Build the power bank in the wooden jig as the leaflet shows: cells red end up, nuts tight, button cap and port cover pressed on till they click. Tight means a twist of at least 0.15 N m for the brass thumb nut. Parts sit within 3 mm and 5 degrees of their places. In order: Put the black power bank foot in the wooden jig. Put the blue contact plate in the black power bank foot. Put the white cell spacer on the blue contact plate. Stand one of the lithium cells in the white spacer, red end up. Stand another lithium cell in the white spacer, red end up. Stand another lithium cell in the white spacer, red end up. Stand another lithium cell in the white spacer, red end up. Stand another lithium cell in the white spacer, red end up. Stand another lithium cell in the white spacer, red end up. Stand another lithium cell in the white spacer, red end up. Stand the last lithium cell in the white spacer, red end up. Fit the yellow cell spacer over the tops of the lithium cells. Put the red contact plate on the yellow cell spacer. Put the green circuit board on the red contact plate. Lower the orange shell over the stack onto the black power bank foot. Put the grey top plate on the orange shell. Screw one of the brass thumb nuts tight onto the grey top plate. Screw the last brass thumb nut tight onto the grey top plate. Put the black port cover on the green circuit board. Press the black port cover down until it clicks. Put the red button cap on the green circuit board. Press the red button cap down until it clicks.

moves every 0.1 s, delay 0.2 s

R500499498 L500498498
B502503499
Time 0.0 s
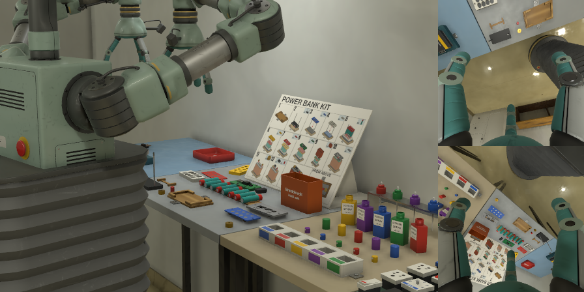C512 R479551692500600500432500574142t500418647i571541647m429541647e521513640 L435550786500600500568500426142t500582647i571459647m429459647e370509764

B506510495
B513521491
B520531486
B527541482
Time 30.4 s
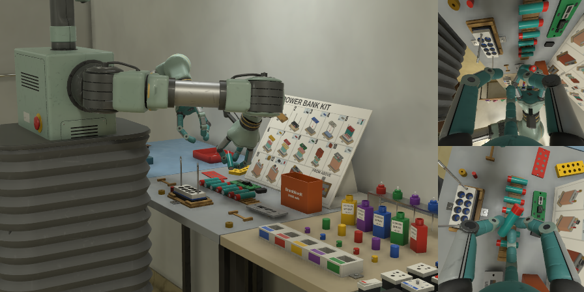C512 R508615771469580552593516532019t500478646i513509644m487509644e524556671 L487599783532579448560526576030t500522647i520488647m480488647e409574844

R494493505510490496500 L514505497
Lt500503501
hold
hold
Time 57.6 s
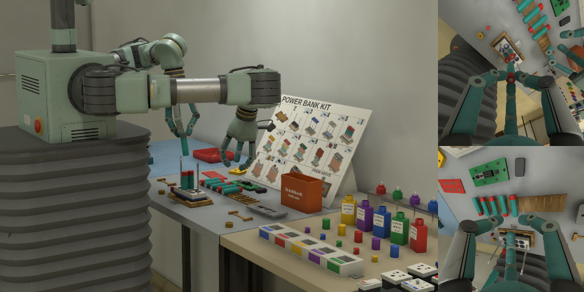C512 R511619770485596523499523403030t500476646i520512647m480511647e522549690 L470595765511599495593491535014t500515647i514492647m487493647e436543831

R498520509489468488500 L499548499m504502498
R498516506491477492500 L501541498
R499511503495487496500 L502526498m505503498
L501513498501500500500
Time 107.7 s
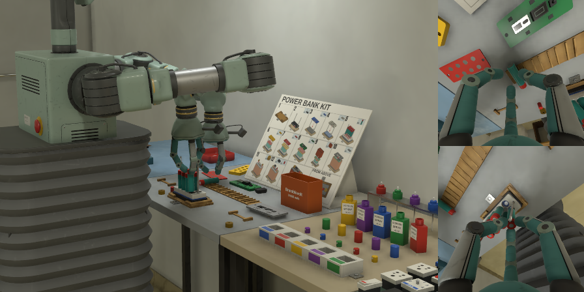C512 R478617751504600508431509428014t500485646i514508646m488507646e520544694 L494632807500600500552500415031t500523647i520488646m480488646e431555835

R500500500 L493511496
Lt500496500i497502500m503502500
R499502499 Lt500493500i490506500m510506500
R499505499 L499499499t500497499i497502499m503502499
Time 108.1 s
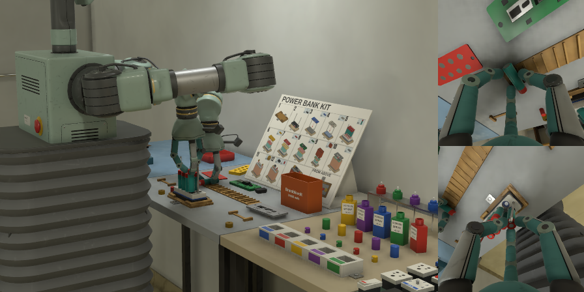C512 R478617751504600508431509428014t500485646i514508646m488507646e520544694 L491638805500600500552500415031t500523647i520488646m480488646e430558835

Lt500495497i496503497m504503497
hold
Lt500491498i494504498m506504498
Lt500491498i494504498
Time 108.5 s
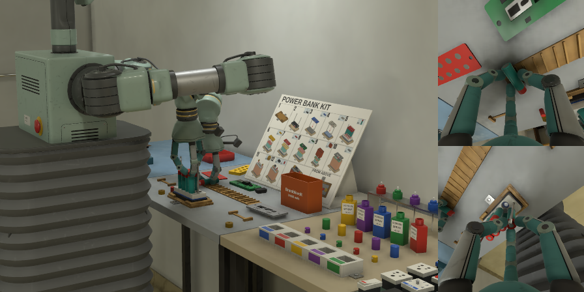C512 R478619751504600508431509428014t500485646i514508646m488507646e520545694 L491638805500600500552500415023t500522647i516490646m485490646e430559835

R499499499
hold
R500503500
R500506500i495497497m503498498 Li498505499m502505498
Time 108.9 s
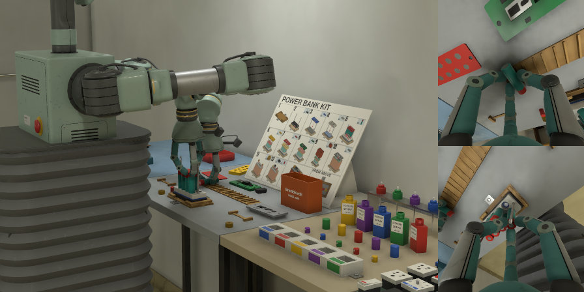C512 R478619751504600508431509428014t500485646i514508646m488507646e520545694 L491638805500600500552500415019t500520647i513490645m488490646e430559836

Rt500501499i498499499m501499499
Rt500499500i501500500m499500500
Rt500498500i502501500m498501500
Rm499501500
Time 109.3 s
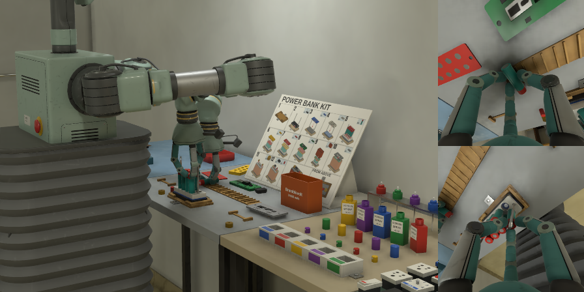C512 R479620751504600508431508428014t500485646i514508646m487507646e520546694 L491638805500600500552500415018t500520647i512490645m488490645e430559836

R499499499 L499496500
R499497499t500497500i503501500m497502500 L499491499500499500500
R499489499t500496500i502501500m496502500 L501484496498494498500i497504498m503504498
R499478499 L502478491494487497500
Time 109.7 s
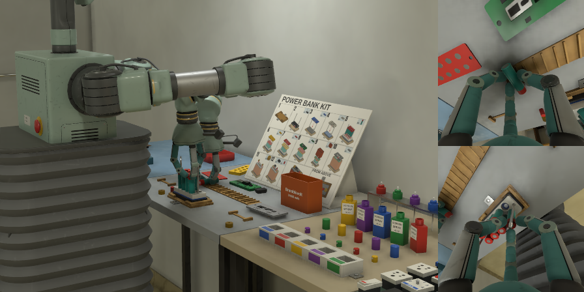C512 R479620751504600508431509428018t500483646i516509646m486508646e520546694 L490638805500600500552500415018t500520647i513491646m488491645e430558836

R499463500 L504475484488476495500
R501453501501502501500m499501500 L505475479483466494500
R512454505507511507500 L507476475479459495500
R525462509515521515500 L508477474476456497500
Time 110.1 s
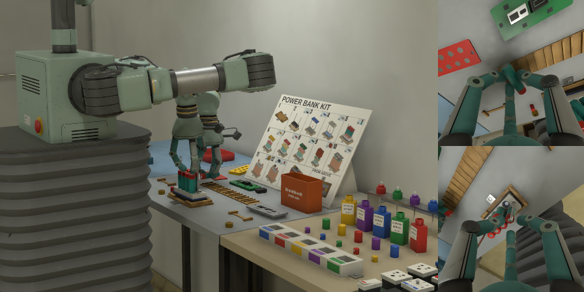C512 R479612751504600508431509428025t500479646i518510646m482510646e520539693 L492631801505600491567490427018t500520647i512490645m488490645e426558838

R538477512521528523500 L509477472473455500500
R546489514522530527500 L510478470472456503500
R549498516520529530500 L509478470470458506500
R548500518518528531500 L508478471469460507500
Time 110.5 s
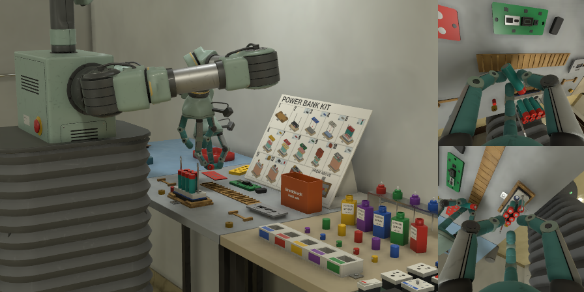C512 R485600755493597522417507444025t500479646i518510646m482510646e523542680 L495624793517594472592474470018t500520647i512490645m488490645e421564841

R543501518515524530500 L507480474469463509500
R536502516512520526500 L506481477471468509500
R524505514508514519500 L505485482477476509500
R513507513505509512500 L503489486483483507500
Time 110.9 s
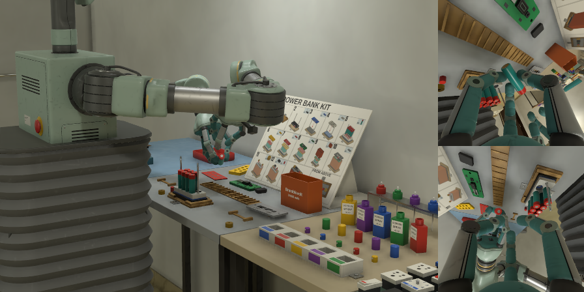C512 R502600762471582549405481475025t500479646i518510646m482510646e524560663 L499616782530581450595481527018t500520647i512490645m488490645e417574841

R503505509503504506500 L501493492490491504500
hold
hold
hold
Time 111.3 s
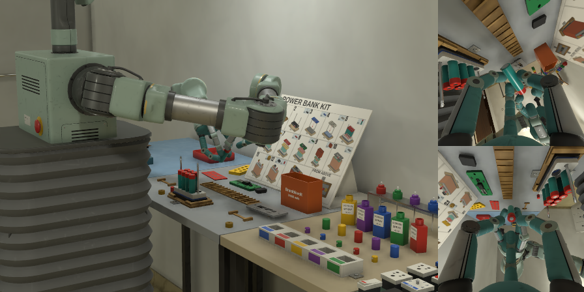C512 R509602767463571560408465485025t500479646i518510646m482510646e522569662 L501612776536571440586500551018t500520647i512490645m488490645e415580840

hold
hold
hold
hold
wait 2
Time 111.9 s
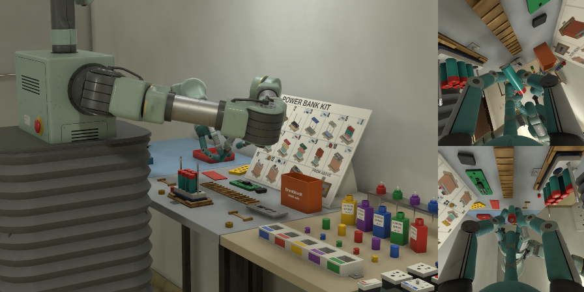C512 R508602767463571560408465485025t500479646i518510646m482510646e522569662 L501612776537571440585500552018t500520647i512490645m488490645e415581840

R496503503
R494507506
R492510508
R493509507
R495505505
R497502502
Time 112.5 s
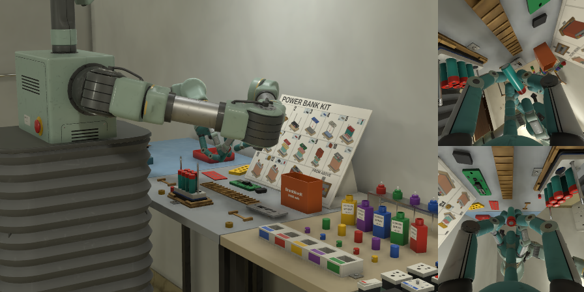C512 R506605769463571560408465485025t500479646i518510646m482510646e522571664 L501612776537571440586500552018t500520647i512490645m488490645e415581840

hold
hold
Rt500504500i496498500m504498500
hold
Rt500504500
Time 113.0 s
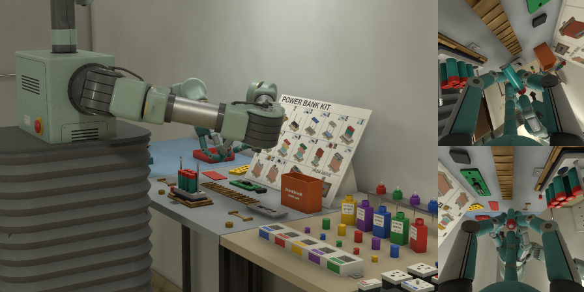C512 R506606770463571560408465485024t500480646i517510646m482510646e522571665 L501612776537571440586500552018t500520647i512490645m488490645e415581840

Rt500504500i496498500m504498500
Rt500504500i496498500m504498500
Rt500504500i500501500
Rt500502499i496498498m503498498
Rt500504498i492496496m507496496
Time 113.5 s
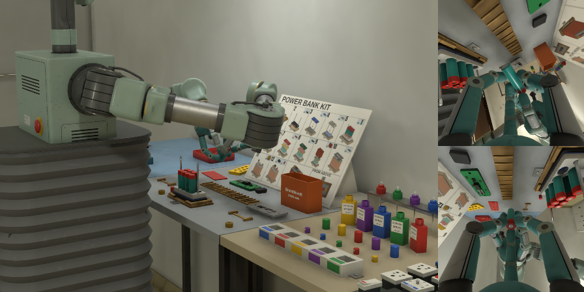C512 R506606770463571560408465485016t500485647i514508647m486508647e522571665 L501612776537571440586500552018t500520647i512490645m488490645e415581840

Ri493496496m505496496
Rt500502499i495497498m504498498
Rt500502498
hold
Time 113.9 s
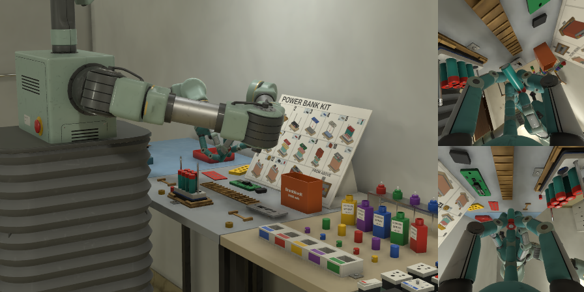C512 R506606770463571560408465485014t500485647i513508646m487508646e522571665 L501612776537571440586500552018t500520647i512490645m488490645e415581840

Rt500503498
hold
L499499499t500494497i499504498m501504498
Ri495497497m505498498 Lt500498498i503501500m497501500
Lt500503499i508498501m492499501
Lt500504500i509498502m491498502
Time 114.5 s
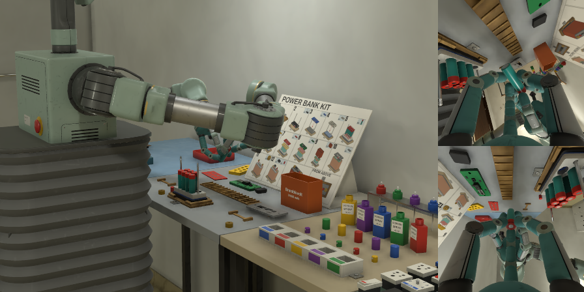C512 R506606770463571560408465485015t500485646i513507647m486508646e522571665 L501612776537571440586500552018t500520647i512490645m488490645e415581840

Rt500504499 Lt500504500i509498502m491498502
Li504499501
Rm505497497 L497495502t500501500m498499500
L494489507
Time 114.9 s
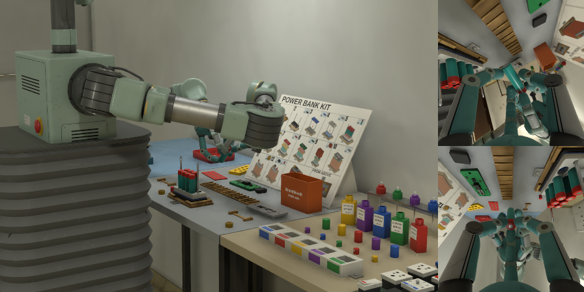C512 R506606770463571560408465485014t500485646i513507646m486508646e522571665 L501612776537571440586500552033t500525647i522488647m479488647e415581840

R498496497500498498500 L491482514
R498490493499495495500 L487476519
R493485489496489489500 L483476524503500502500
R487482487493481481500t500504498 L479481529508500505500
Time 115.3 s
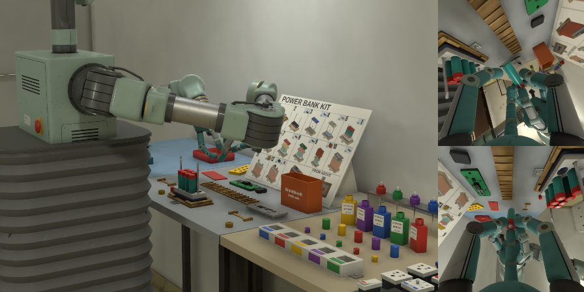C512 R506605769463572559407467483014t500485646i513507646m487507646e522570664 L498607781537571440585500552034t500525647i522488647m478488646e412578842

R478483486490473475500i494497497m506497497 L473489537516500510500
R473485486487466473500 L467494545523500514500
R469489484485462474500 L462497551527500516500
R467493484483460476500 L459498554529500518500
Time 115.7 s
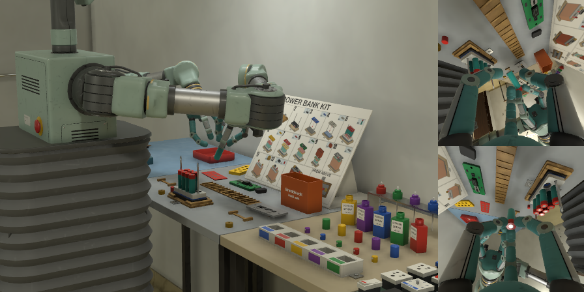C512 R501600765469584545408485463014t500485646i513507646m487507646e524561667 L491603791531580449585500552034t500525647i522488647m478488646e408570846

R468500484482459479500 L460499552529500518500
R471509485481458482500 L464499547527500516500
R478522488483464487500 L471499538522500514500
R486536492489476492500 L478499529517500510500
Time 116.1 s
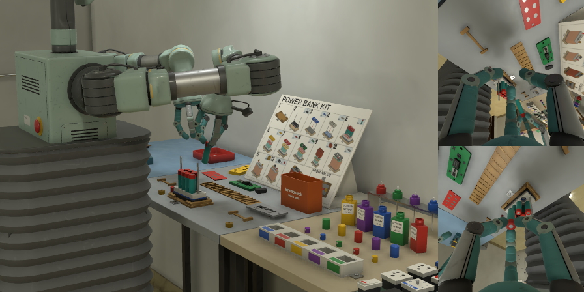C512 R491599758481597513434497425014t500485646i513507646m487507646e523544681 L476603811513597480585500552034t500525647i522488647m478488646e404554849

R492542496495489497500 L486499518511500507500
R495538498499496499500 L493499508
R496525499500499500500
hold
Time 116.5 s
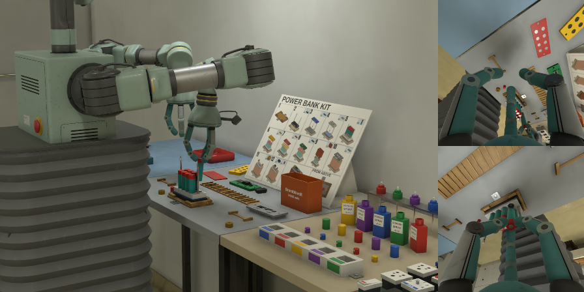C512 R486612756490599495457491410014t500485646i513507646m487507646e520541694 L469603822501600499585500552034t500525647i522488647m478488646e403546849

R498502499
hold
hold
hold
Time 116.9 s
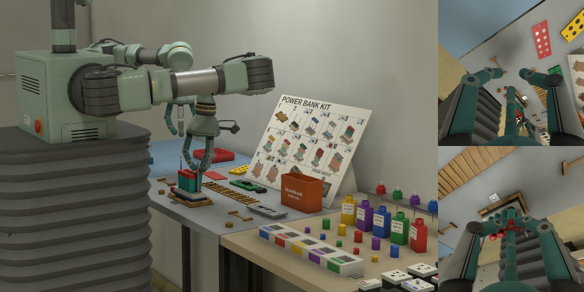C512 R485617756490599495458491410014t500485646i513507646m487507646e520545696 L468603822500600500585500552034t500525647i522488647m478488646e403545849

hold
hold
R500499498 L500499498
hold
hold
L500498498
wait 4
R501499499
R501500499
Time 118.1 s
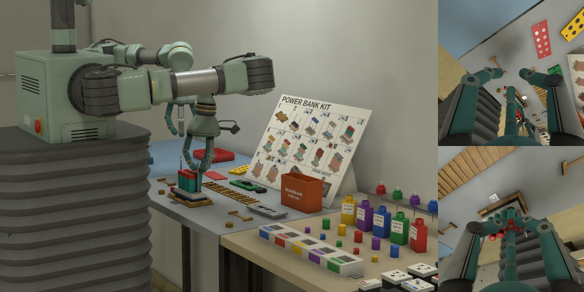C512 R485617756490599496458491410014t500485646i513507646m487507646e520546695 L469603822500600499585500552034t500525647i522488647m478488646e403545849

hold
R500500498
R500502498
R500504498
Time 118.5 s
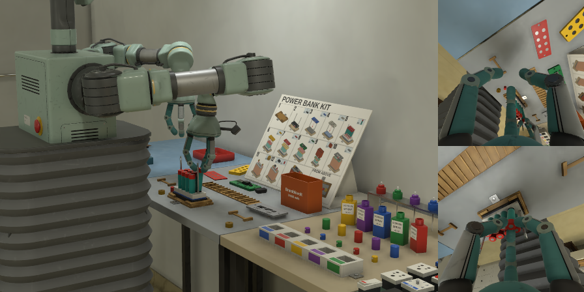C512 R486617756490599495458491410014t500485646i513507646m487507646e520546695 L469603822500600500585500552034t500525647i522488647m478488646e403545849

R499504499t500505498i495496498m506498498
hold
hold
hold
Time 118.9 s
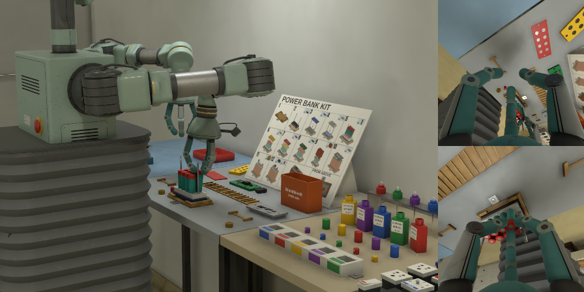C512 R486619756490599496458491410014t500485646i513507646m487508646e520547695 L469603822500600500585500552034t500525647i522488647m478488646e403545849

R500500498
Rt500503499i495497498m504498498
R500501498t500501499i498499499m501499499
R499499499t500499500i501500500m499500500
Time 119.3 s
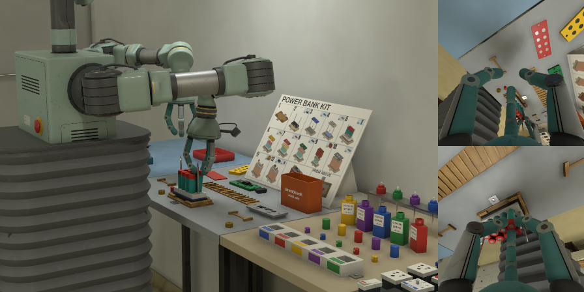C512 R486619756490599496458491410014t500485646i514507647m487508646e520547695 L469603822500600499585500552034t500525647i522488647m478488646e403545849

R499499499t500498500i502501500m498501500
hold
hold
hold
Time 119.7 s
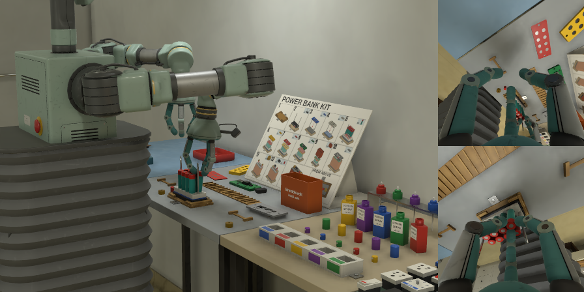C512 R486619756490599496458491410017t500484646i515508647m485509646e520547695 L469603822500600499585500552034t500525647i522488647m478488646e403545849

hold
R499497498
R499487498
R500474497
